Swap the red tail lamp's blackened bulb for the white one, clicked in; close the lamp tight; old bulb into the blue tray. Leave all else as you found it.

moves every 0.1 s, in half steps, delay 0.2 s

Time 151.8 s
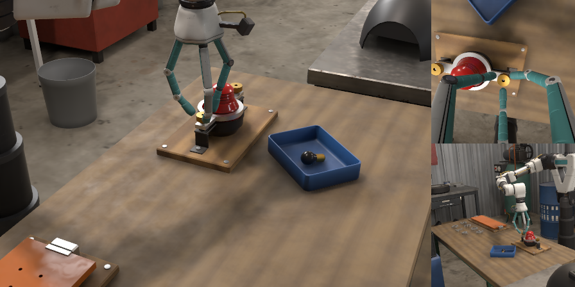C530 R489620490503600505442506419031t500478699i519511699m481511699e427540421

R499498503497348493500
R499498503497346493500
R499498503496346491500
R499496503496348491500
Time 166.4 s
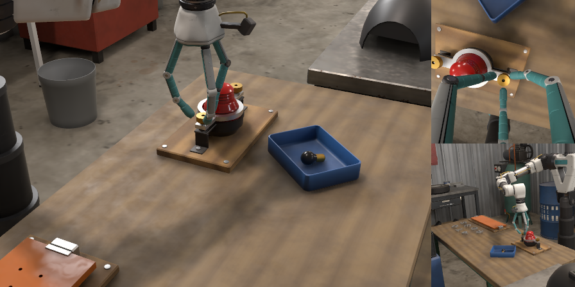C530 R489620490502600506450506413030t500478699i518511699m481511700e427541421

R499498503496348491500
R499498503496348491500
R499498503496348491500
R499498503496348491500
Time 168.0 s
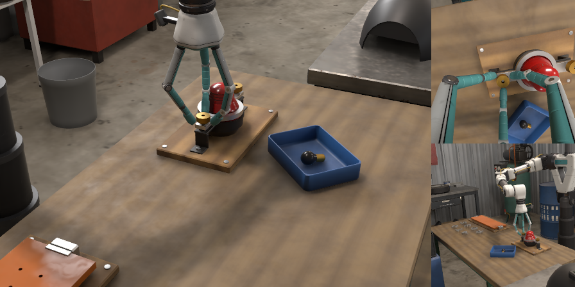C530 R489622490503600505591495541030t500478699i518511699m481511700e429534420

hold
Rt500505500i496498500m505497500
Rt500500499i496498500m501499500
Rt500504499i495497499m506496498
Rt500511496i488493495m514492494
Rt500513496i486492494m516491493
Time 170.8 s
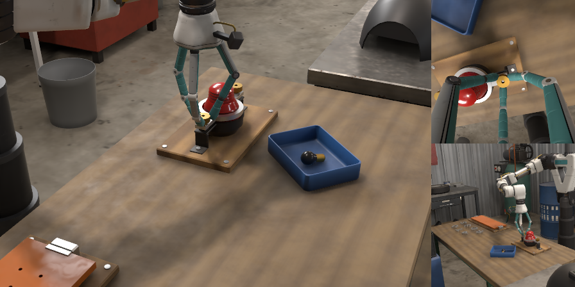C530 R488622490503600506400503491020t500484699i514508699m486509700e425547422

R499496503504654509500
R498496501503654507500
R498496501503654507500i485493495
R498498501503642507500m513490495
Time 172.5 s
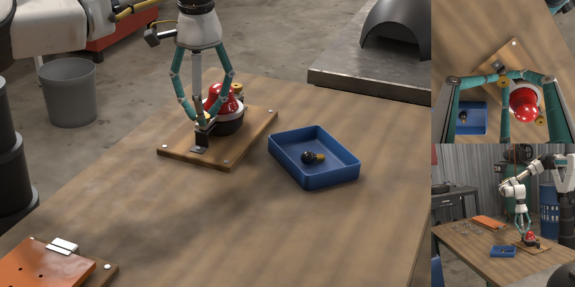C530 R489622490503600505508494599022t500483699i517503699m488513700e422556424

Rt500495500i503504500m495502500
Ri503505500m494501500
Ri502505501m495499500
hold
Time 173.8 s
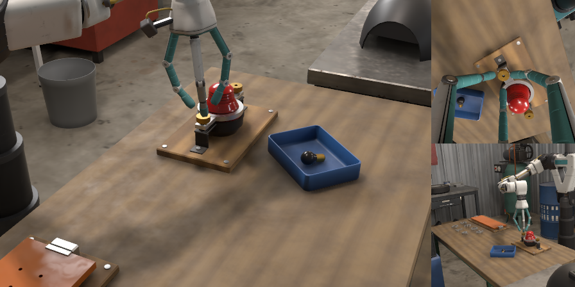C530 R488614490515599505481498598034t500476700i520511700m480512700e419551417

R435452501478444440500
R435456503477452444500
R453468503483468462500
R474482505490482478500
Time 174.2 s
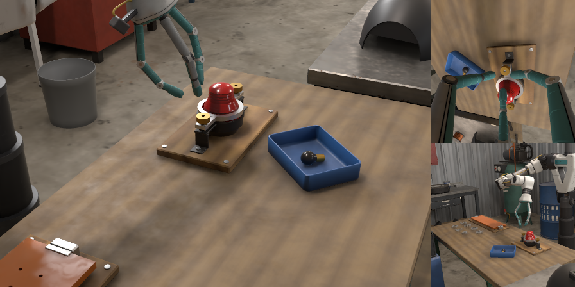C530 R480604489548588504449524583034t500476700i520511700m480512700e408547406

hold
hold
hold
hold
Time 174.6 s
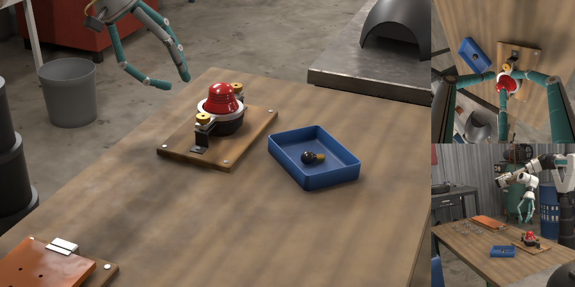C530 R478602489556583505446532577034t500476700i520511700m480512700e405547404

hold
hold
hold
hold
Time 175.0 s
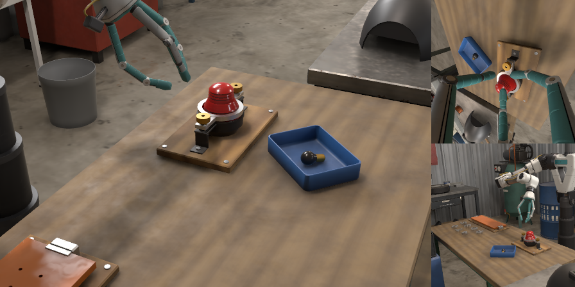C530 R478602489556583505446532577034t500476700i520511700m480512700e405547404

hold
hold
hold
hold
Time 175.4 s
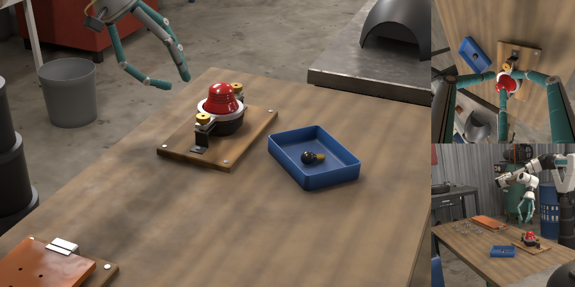C530 R478602489556583505446532577034t500476700i520511700m480512700e405547404

done
